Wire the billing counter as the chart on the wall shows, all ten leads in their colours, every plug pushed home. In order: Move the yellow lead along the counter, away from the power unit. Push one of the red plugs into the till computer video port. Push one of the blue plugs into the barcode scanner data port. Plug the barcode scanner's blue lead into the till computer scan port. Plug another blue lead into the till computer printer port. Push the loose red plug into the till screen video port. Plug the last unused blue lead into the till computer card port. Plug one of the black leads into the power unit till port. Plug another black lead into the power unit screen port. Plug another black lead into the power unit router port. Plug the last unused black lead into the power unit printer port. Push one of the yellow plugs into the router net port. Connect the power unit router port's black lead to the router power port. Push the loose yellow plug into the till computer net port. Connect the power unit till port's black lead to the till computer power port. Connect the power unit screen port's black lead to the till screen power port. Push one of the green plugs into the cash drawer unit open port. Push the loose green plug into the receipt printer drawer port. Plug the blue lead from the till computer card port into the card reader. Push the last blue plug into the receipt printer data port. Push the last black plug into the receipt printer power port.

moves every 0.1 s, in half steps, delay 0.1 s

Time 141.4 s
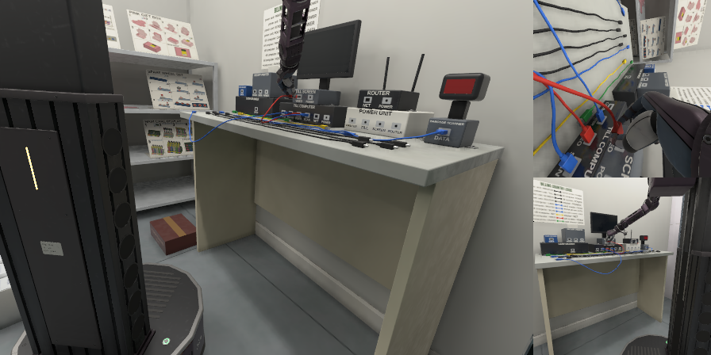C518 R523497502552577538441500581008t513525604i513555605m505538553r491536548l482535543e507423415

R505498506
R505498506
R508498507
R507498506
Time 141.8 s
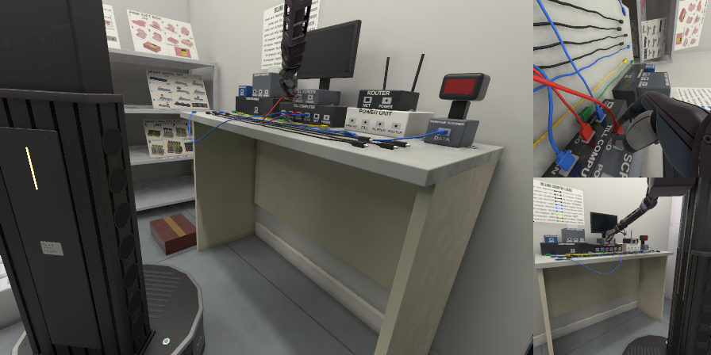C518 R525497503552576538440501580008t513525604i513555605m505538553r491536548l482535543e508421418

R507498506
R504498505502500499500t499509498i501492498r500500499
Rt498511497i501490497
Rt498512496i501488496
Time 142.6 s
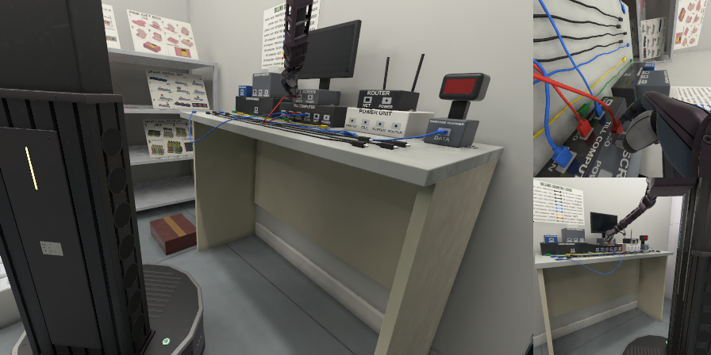C518 R526497504552576539440500580008t513526604i513554605m505538553r491536547l482535543e508420420

hold
hold
R501498502t500520492i503480492
R502498504t500521492i503479492
R505498506
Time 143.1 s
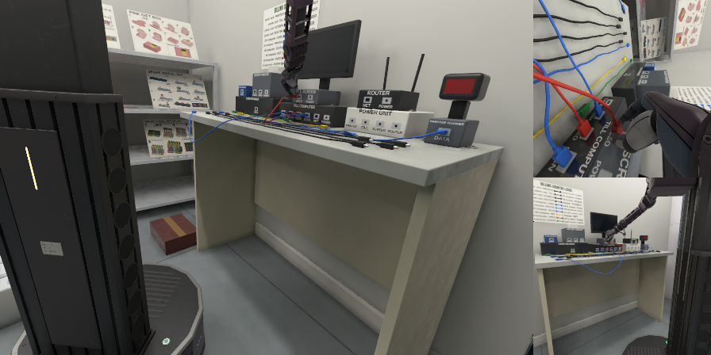C518 R526497504552576539440500580007t513526604i513554605m505538552r491536547l482535543e508420420

R508500507
R511498508
R511498508
hold
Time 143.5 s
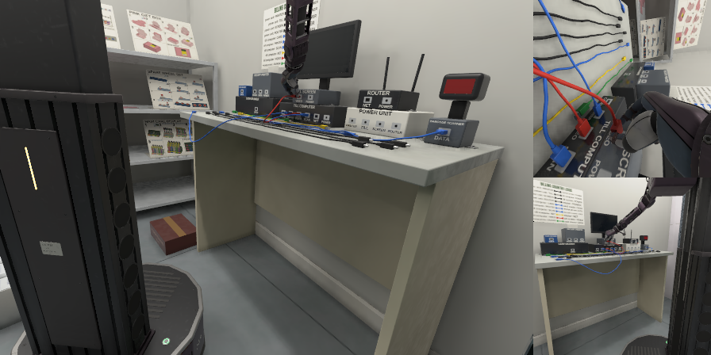C518 R527497505552576539440500580007t515526604i513554605m505538552r491536547l482535543e508419422

hold
hold
hold
hold
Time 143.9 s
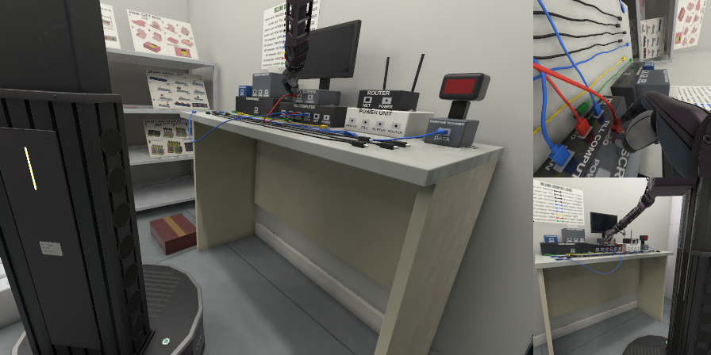C518 R527497505552576539440500580007t515527604i513554605m505538552r491536547l482535543e508418422

Rt498527488i505473488
R507498506t499528487i506472486
R508498507i505472486
hold
R507502510
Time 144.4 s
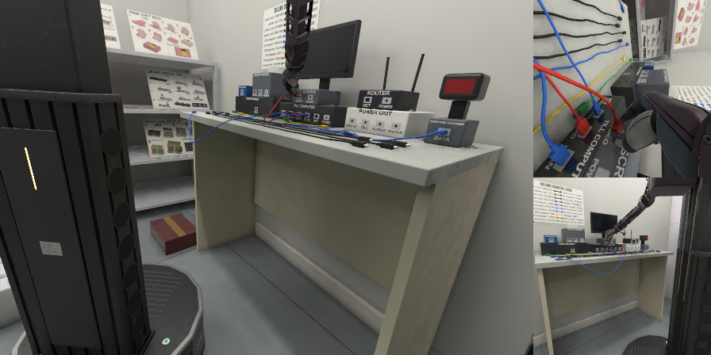C518 R527496505552576539440500580006t515527604i513554604m505538552r491536547l482535543e508418422

R507504510
R509506509
R507506506
R508502503
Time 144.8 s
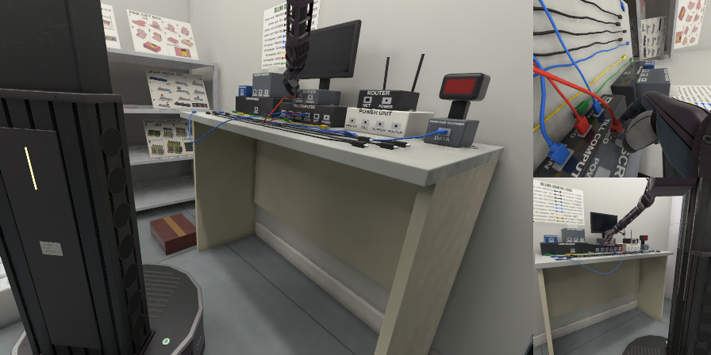C518 R528497505552576539440500580007t515526604i514553604m505538552r491536547l482535543e508419423

R510502502t498529486
R509500505
R509498505
R508498507
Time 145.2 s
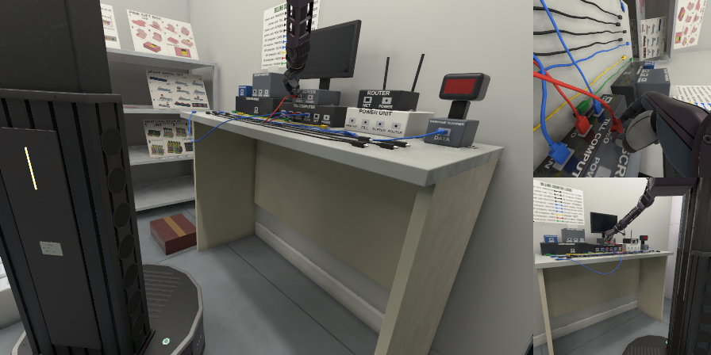C518 R528497505552576539440500580006t514527604i514554604m505538552r491536547l482535543e508418423

R509500509
hold
hold
Rt502529487
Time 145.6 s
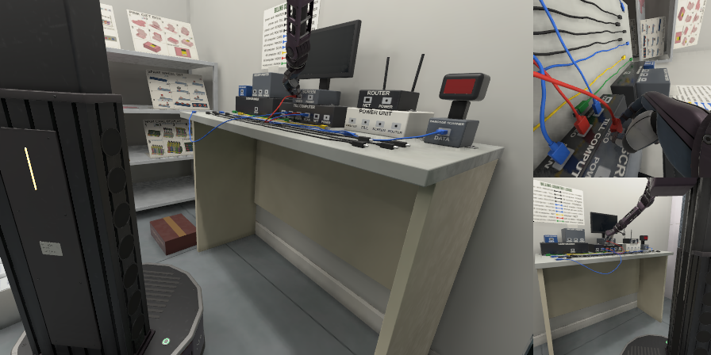C518 R528497505552577539440500580006t514527604i514554604m505538552r491536547l482535543e508418424

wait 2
Rt500515495i502485495
Rt499500500i499500500
Rt499498500i500502500
Rt498496500i499504500
hold
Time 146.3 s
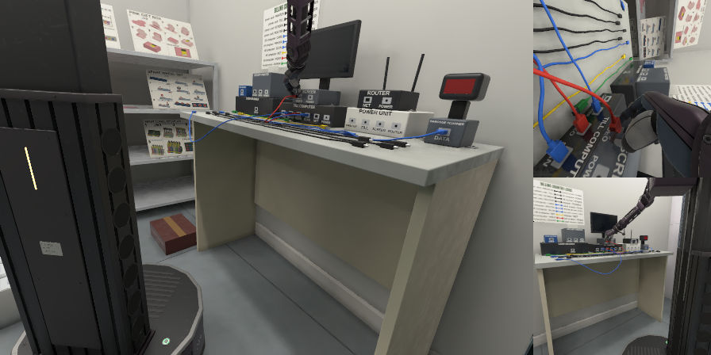C518 R530497506552576539440500580010t516525604i514557605m505538552r491536547l482535543e508418424

Ri500502500
hold
hold
R491500495t499496500i499500500m500499504r500500501l500499503
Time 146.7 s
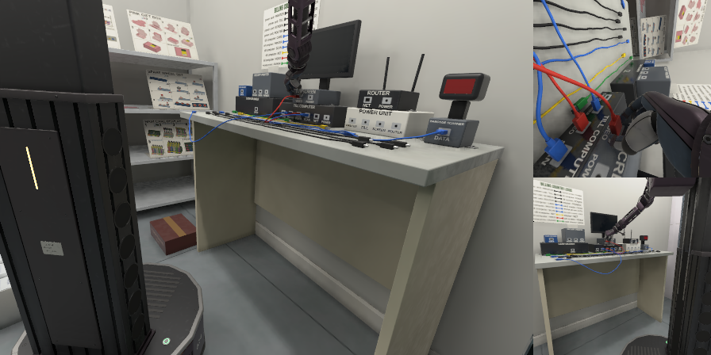C518 R530497507552576539440500580013t515522604i514559605m505538552r491536547l482535543e508418424

R482502489m500498506r500498505
R473504484t498497500i499501500m500499507l500499502
R467504480m500500505r500499502l501499504
R468502479500500500500m500501504r500500502
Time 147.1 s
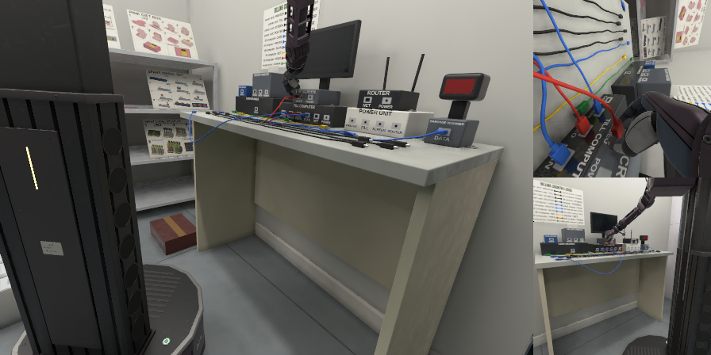C518 R526498505552576538440501580016t514519604i513559605m505536558r491534551l482534546e508421419

R476498482e494518468
R487498491m500500502e496508482
Rr500500502l500500501e498500492
Rl500500501
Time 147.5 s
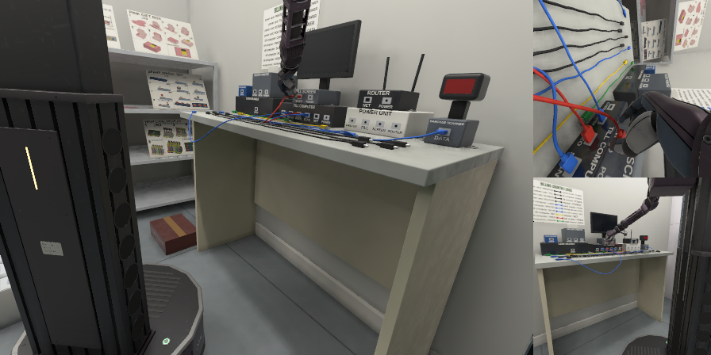C518 R523498502552576538440500580017t513519604i513560605m505537562r491534553l482533549e507424414

Rr500500502l500500501
hold
R497498499
Rt499504500i499497500
R497496499t500511501i500490501
R498494501
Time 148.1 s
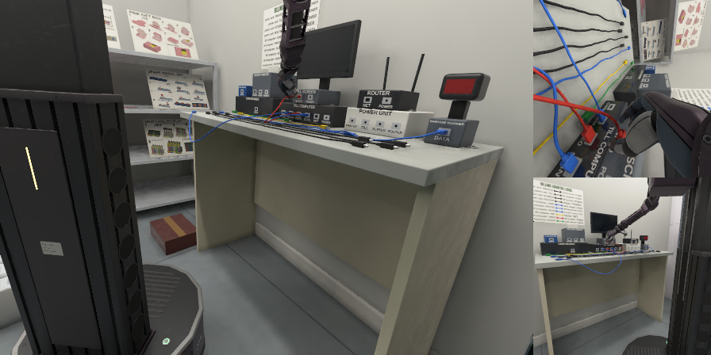C518 R523498502552576539440500580015t513520604i513559605m505536562r492534555l482533550e507424414

R499494503t500505500i500493500
R502496504t501512496i502488496m500500499
R504498503t500503500i500497500m500500501
R504500503t501511496i502489496m500500499r500500499l500500499
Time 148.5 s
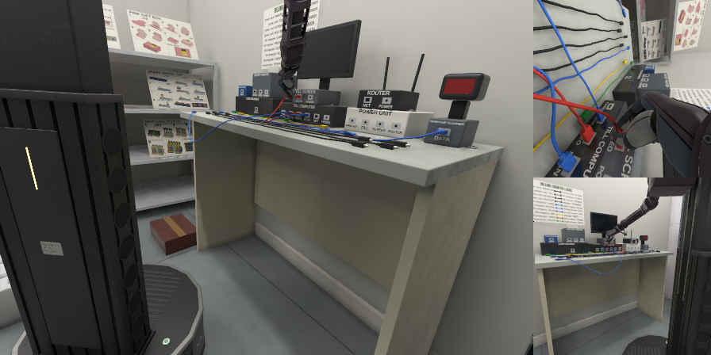C518 R524497502552576539440500580000t513531604i514547604m505536562r492534555l482533550e507422416

R504500505t502522490i504479489m500500498r500500498l500500498
R508500507t503529484i506471483
R509498509t502524489i505476488m500500497r500500498l501500498
R511498510500500500500t501521490i504478489m500500497r500500498l501501498
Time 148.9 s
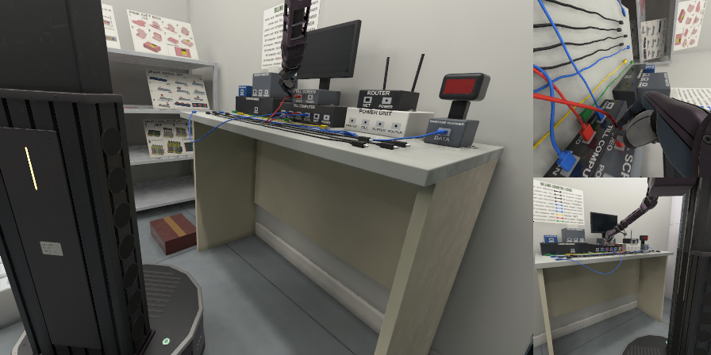C518 R524497503552576538440500580000t514533603i514546604m505537560r492534553l482533548e507421417

R514498511t501519492i504480491r500500498
R517498512t501515494i503484493m500500497r500500498l500500498
R518498514t500512496i502488495r500500498l500500498
Rt500509497i502490496m500500497r500500498
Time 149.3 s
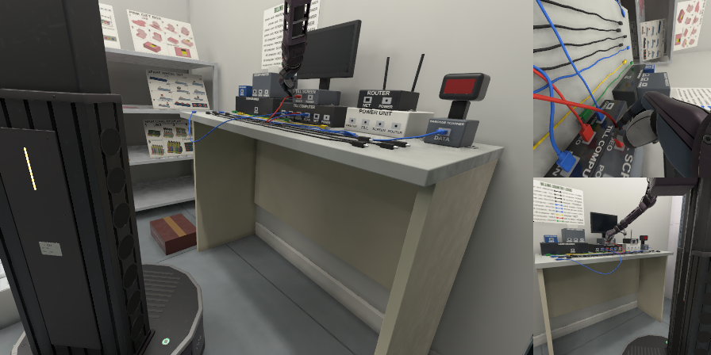C518 R524497503551577538440500580000t514533604i514546605m505537557r492534551l482534546e508419420

Rt499508498i501492497r500500498l500500498
Rt498508498m500500498r500501498l500501498
Rt498510497i500490497m500501498
Ri501490496
Ri501491497r500501499
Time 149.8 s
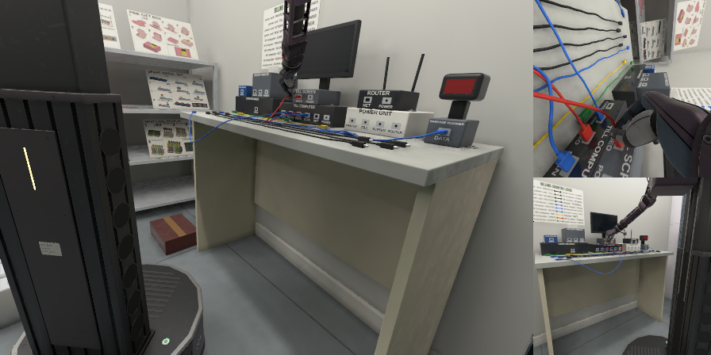C518 R524497503551577538440500580000t516532604i515545605m505538553r492535548l482535543e508419421

Rt498508497i500493497
Rt498507498i500495498
R513500509501498497500t498505498i500496498m500500501
R509498505501492497500t497499500i499502500m500499504r500499503l501499502
R501494497501492497500t497492501i498510501m500498505l501499505
R492486493t496488501i498512501m500499504r500499505l501498506
